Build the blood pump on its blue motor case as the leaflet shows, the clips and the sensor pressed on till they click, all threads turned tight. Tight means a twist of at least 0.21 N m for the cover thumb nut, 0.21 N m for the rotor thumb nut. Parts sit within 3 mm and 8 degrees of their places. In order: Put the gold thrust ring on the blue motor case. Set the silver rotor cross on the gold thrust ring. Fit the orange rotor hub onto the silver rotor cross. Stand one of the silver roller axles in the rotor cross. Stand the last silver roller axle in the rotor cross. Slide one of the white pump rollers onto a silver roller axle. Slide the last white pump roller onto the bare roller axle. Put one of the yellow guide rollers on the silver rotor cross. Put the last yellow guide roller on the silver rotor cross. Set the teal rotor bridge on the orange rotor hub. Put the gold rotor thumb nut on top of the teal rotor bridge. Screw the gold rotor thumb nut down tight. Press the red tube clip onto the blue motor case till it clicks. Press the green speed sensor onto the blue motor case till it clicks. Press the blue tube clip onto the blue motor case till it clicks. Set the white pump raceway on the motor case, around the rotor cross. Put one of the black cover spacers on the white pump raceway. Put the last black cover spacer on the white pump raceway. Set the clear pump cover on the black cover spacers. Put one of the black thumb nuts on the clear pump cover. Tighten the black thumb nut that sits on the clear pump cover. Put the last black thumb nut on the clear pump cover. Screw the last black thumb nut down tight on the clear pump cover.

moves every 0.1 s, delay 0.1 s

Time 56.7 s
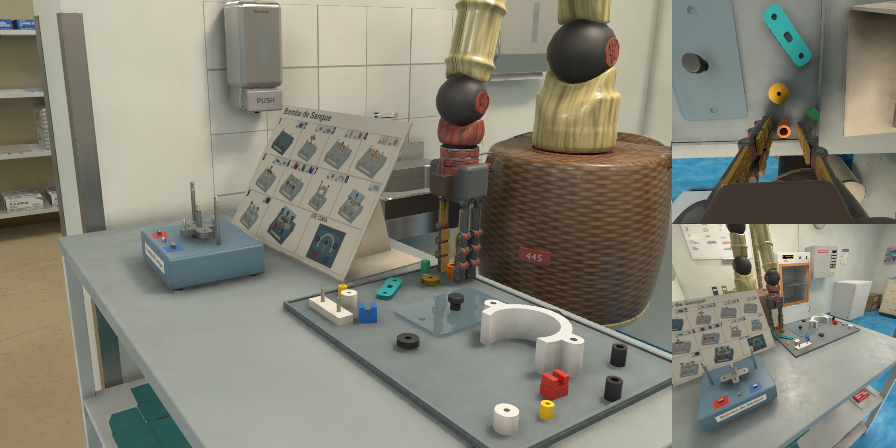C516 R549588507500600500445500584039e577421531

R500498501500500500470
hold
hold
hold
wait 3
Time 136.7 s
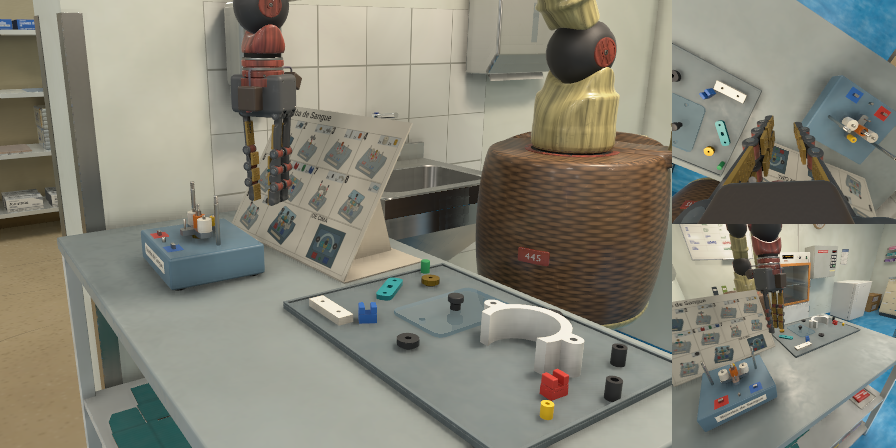C516 R473553495499600500411499546031e552426535

R538508458500502500500
R539508458500503500500
R540508458
R539508458499502499500
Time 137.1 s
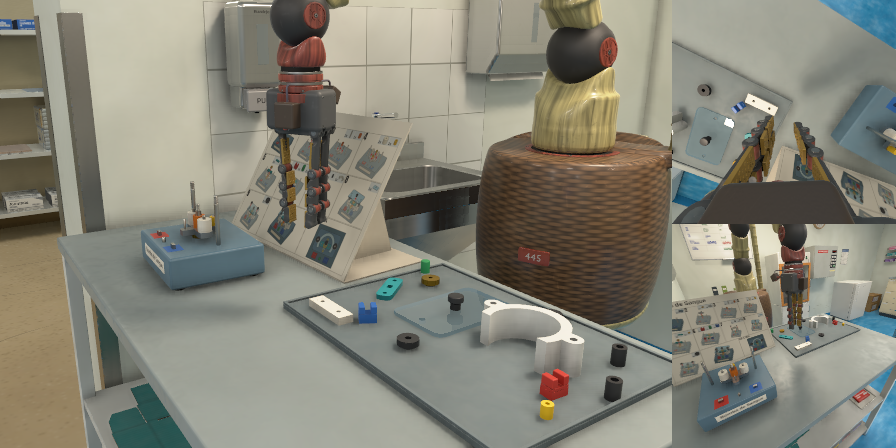C516 R486556480499600500412499548031e558425526

R538508458499502499500
R538509458499502500500
R538509458499502500500
R538509459499502500500
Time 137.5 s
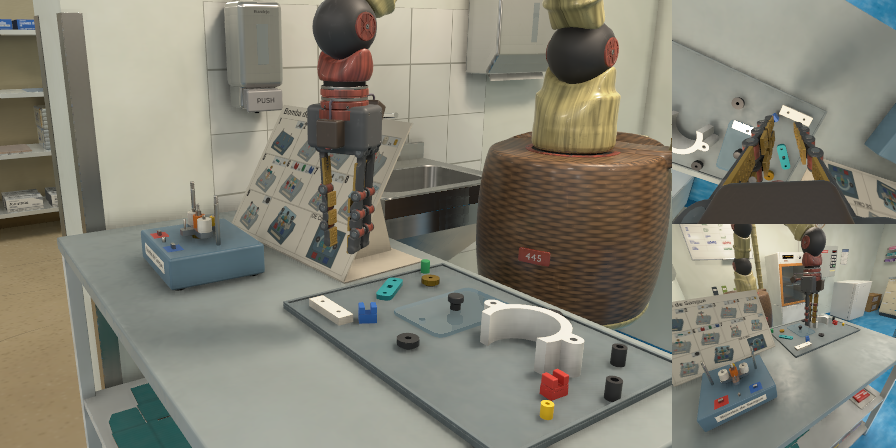C516 R503561460499600500414499551031e565427517

R538508459499503499500
R538508459
R538508459500502499500
R537508458499502500500
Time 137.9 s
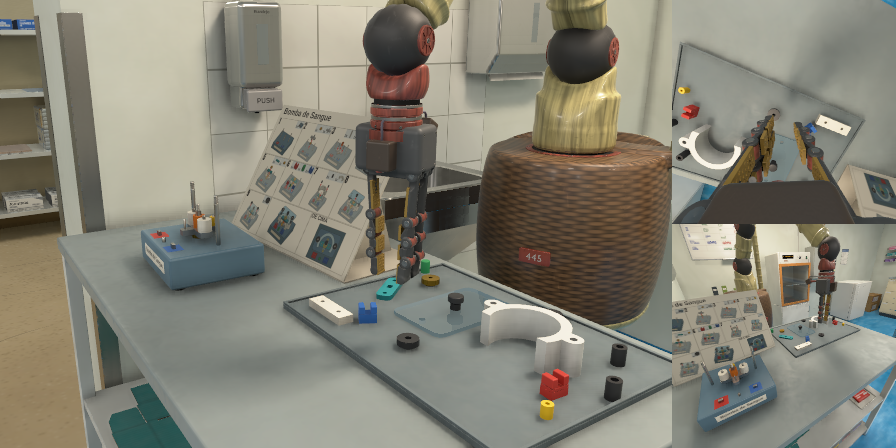C516 R517565445500600500416500554031e571430507

R537509458499502500500
R537508459499502500500
R537508460499503500500
R536508459
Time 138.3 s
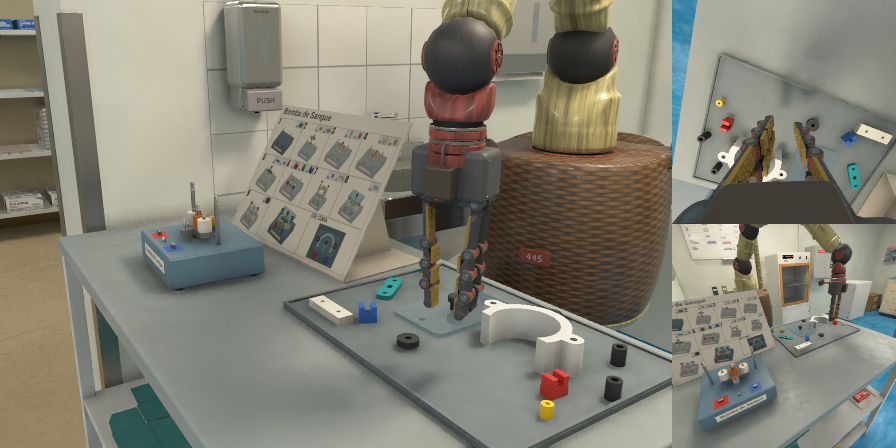C516 R533569427499600501417499556031e577436497

R535509461499502499500
R533510463499502499500
R528509469
R522508476
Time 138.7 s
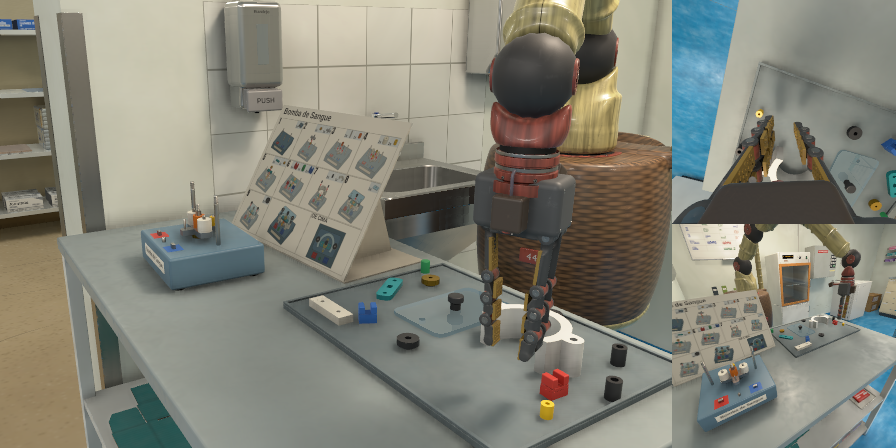C516 R549574408500600501420499559031e584443487

R514507486
R508506493
R503504498
R501502500
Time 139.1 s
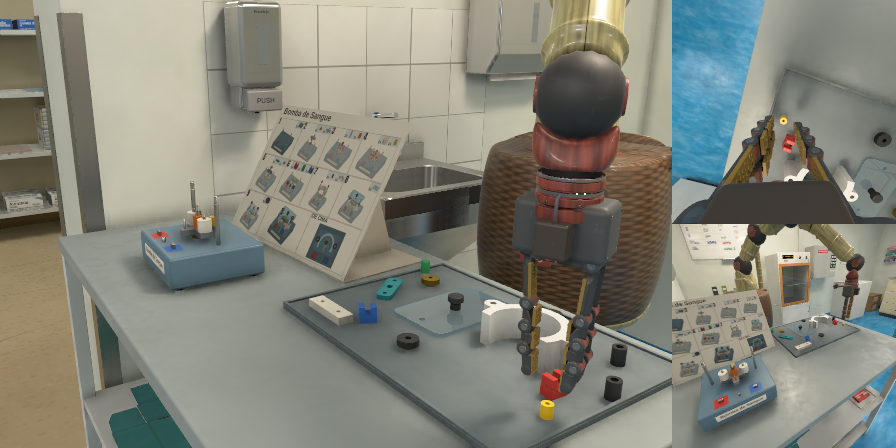C516 R556578401500600500420500560031e587448482

R500500501
hold
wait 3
R499498502
R498498503
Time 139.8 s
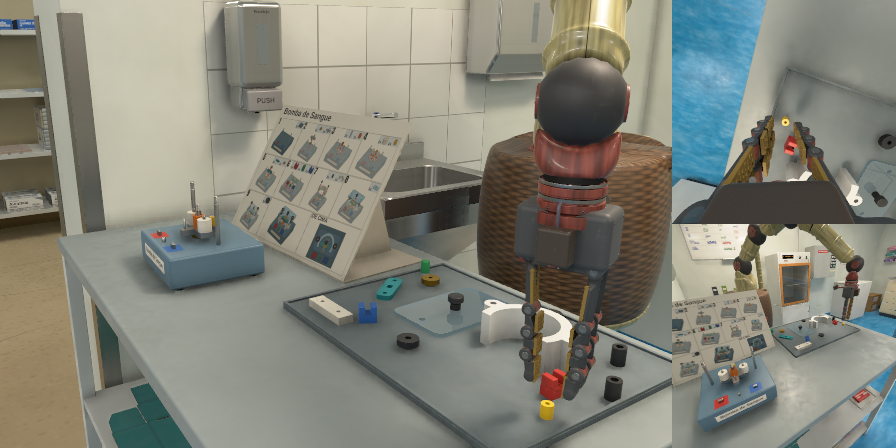C516 R556579400500600500420500560031e587448482

hold
hold
hold
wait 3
R500502502
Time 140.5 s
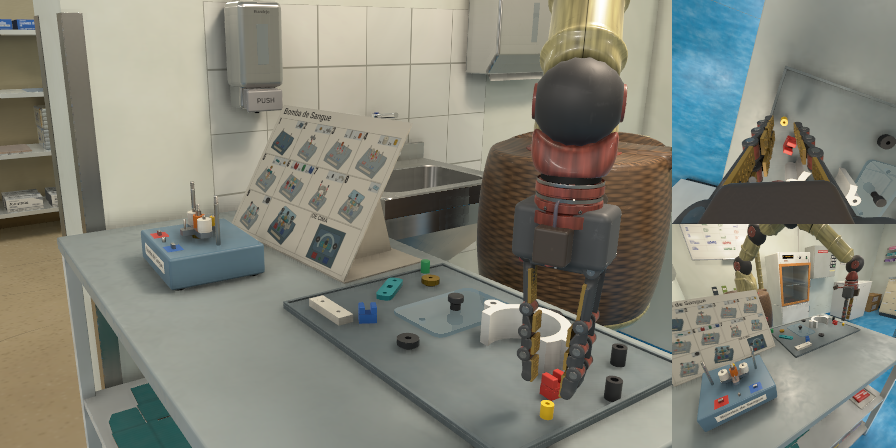C516 R556579401500600500420500560031e587448482

R500507501
R500513501
R500515501
R500514502
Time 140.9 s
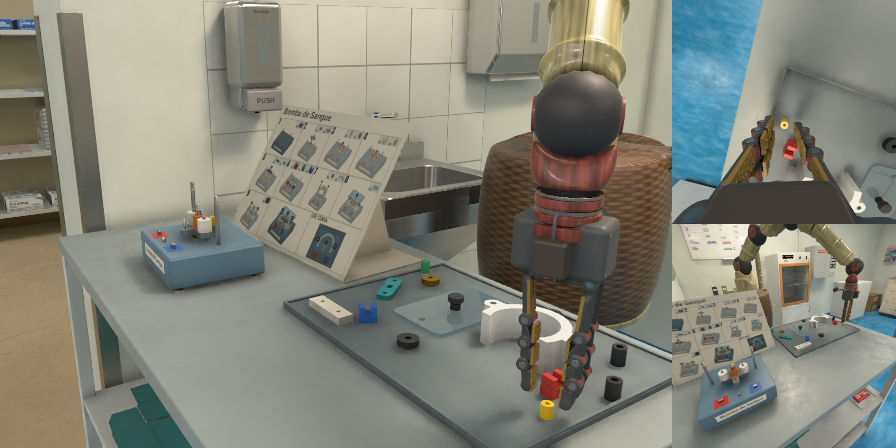C516 R556583401500600500420500560031e587450481

R500509502
R500504502
R500502502
hold
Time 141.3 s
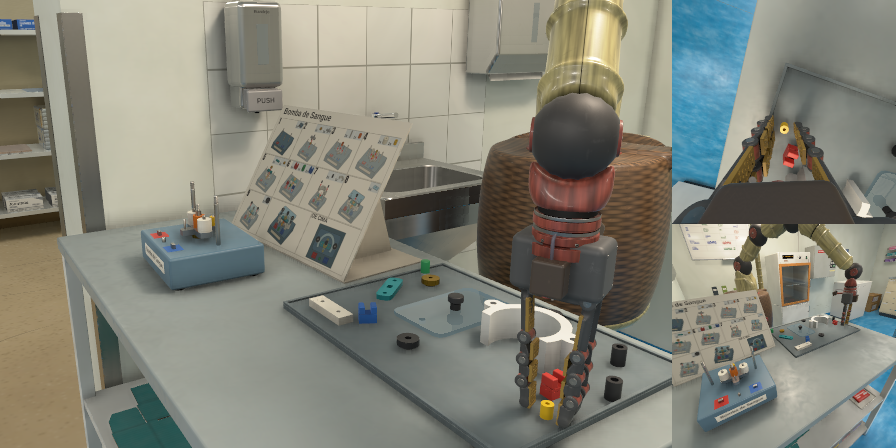C516 R556587401500600500420500560031e586453480

hold
R500498501500500500469
hold
R500498502
hold
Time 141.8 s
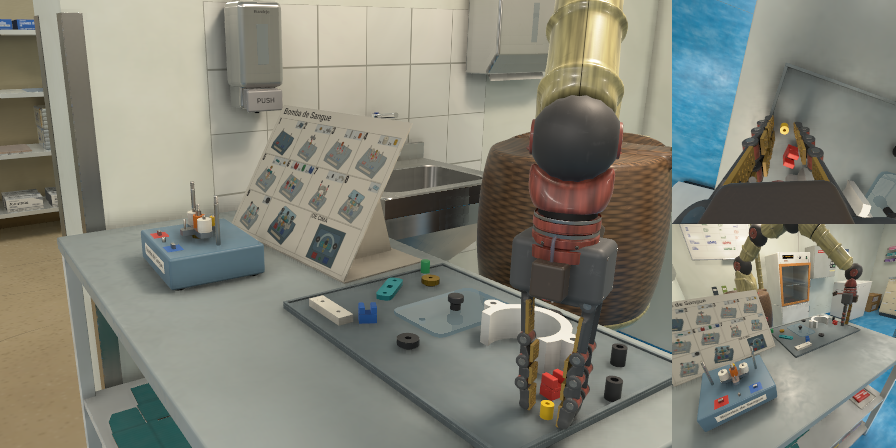C516 R556587401500600500420500560030e586454479

hold
hold
hold
hold
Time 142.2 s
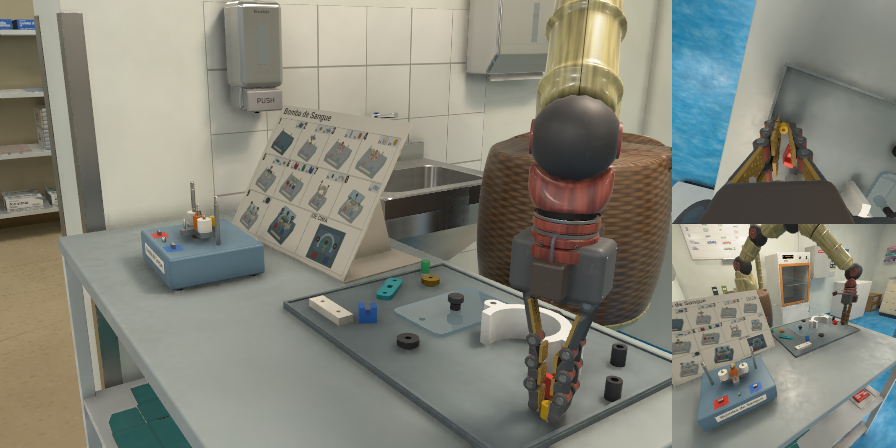C516 R556587401500600500420500560011e586454479

hold
hold
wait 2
R499492502
R498485503
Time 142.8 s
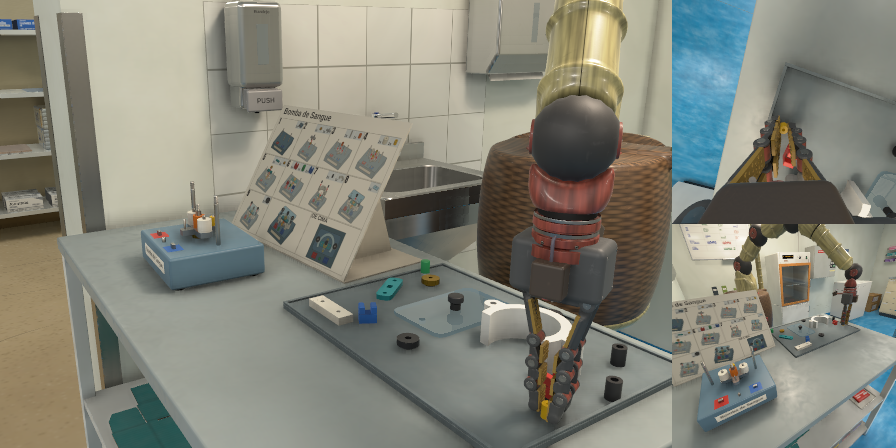C516 R556587401500600500420500560010e586454479

R492477509500501500500
R484474518500502500500
R472474528500505500500
R465477536500507500500
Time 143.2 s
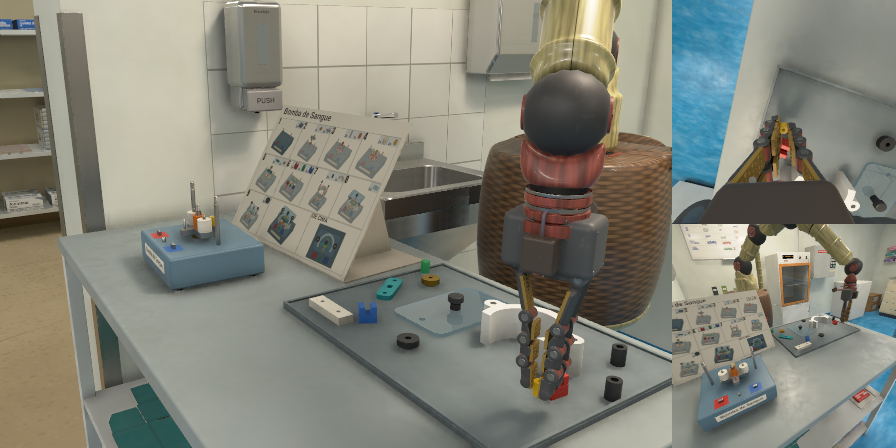C516 R553580404499600499420500561010e585448483

R461482540501508500500
R460485540501508500500
R460487540501509500500
R461487540501509500500
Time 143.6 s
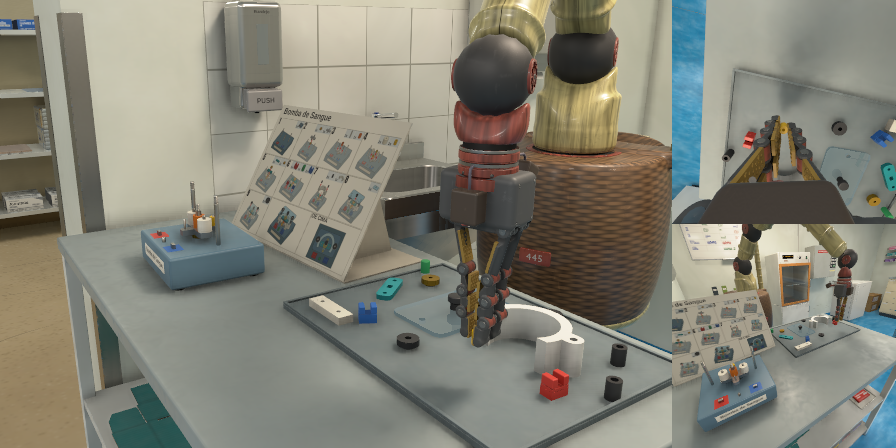C516 R537573419500600499427500569010e578440493

R460487540501509500500
R460488541500509500500
R460487541500509501500
R460487541501509501500
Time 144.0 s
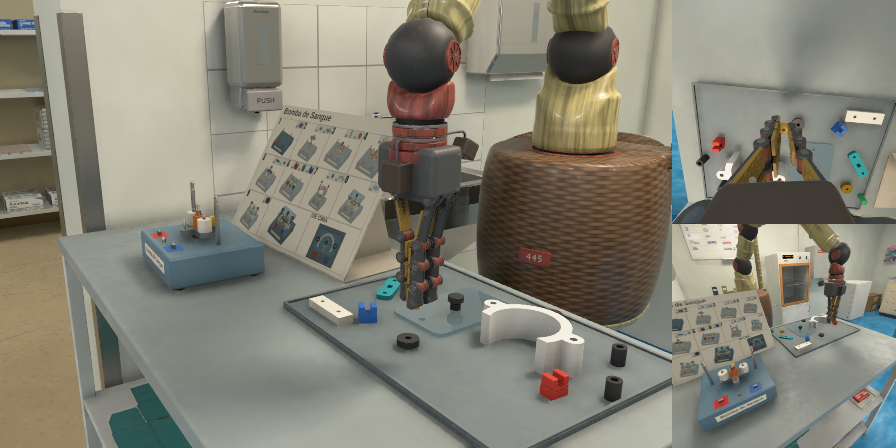C516 R523569432500600500436500576010e571435502

R460487540501509500500
R460488540501509500500
R460488540500509500500
R460487541500509501500
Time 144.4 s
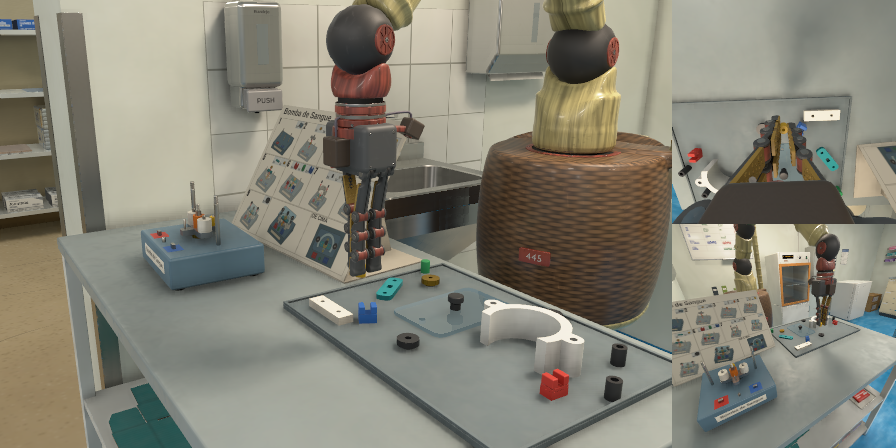C516 R505564451500600500447500585010e563432511

R461487541500509501500
R461487540501508501500
R461488540501508500500
R461488540501509500500
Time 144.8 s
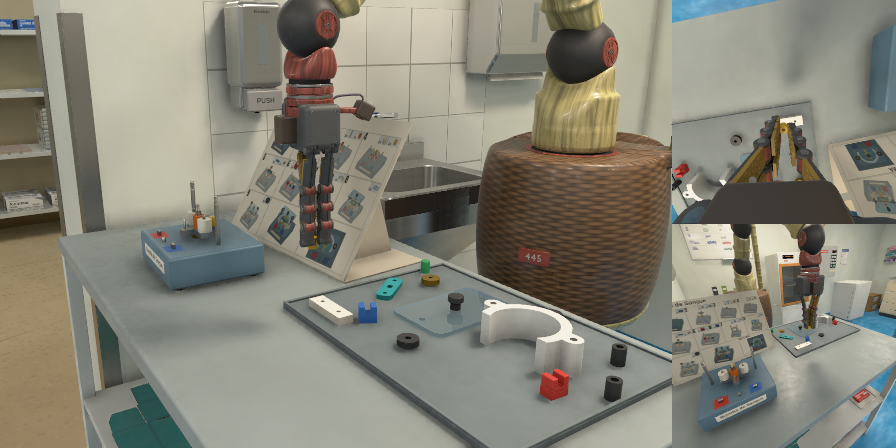C516 R488559467500600499458501591010e557430520

R461488540500509500500
R461487539500509501500
R461487540500509501500
R462488540501509501500
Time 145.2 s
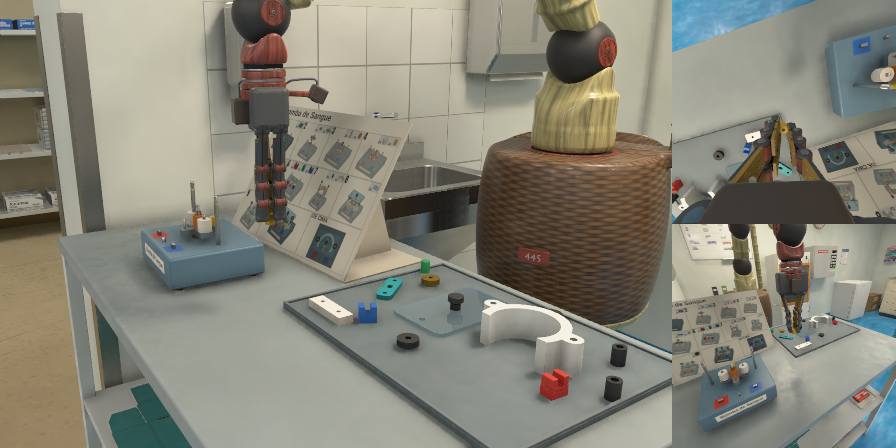C516 R471555483501600499470501595010e549431529

R462487539501509500500
R462488539501509500500
R462489539500509501500
R461489539500508501500
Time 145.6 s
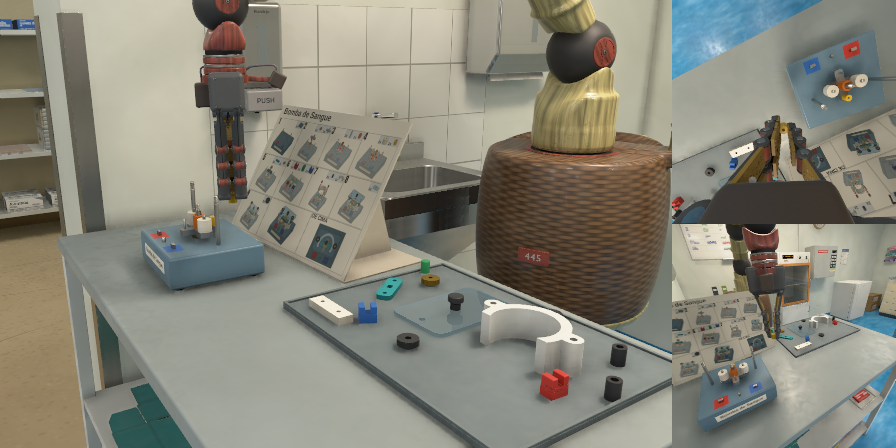C516 R455551499501600500483500598010e541434536

R462492540500508501500
R463497539501508501500
R468507534501507501500
R474514526501505501500
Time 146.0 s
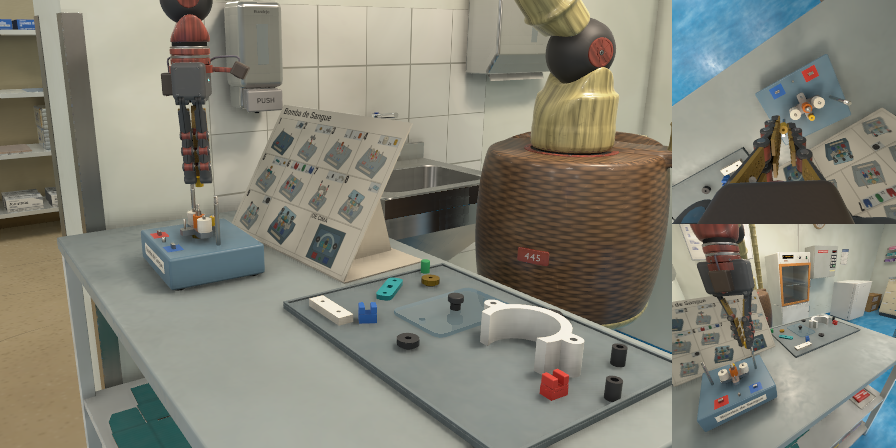C516 R441548514501600499493501600010e533440544

R485522516
R493524508500501501500
R500520503
R502513501
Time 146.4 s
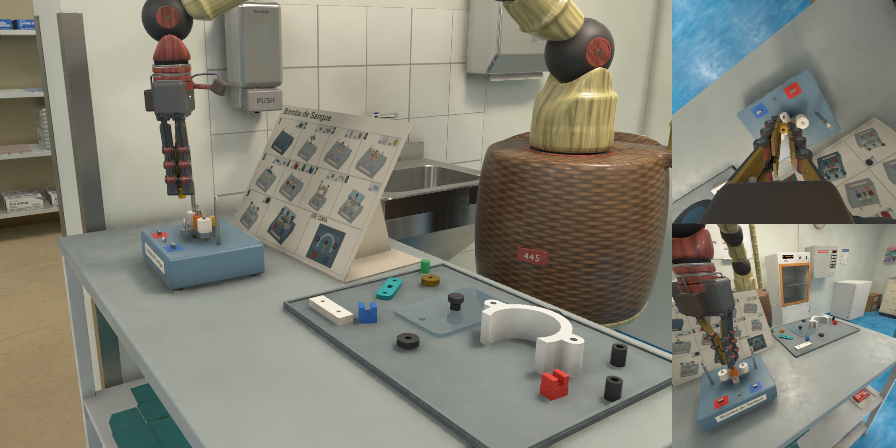C516 R430557523501600500499500600010e526449546

R502506500
R502503500
R501501500
hold
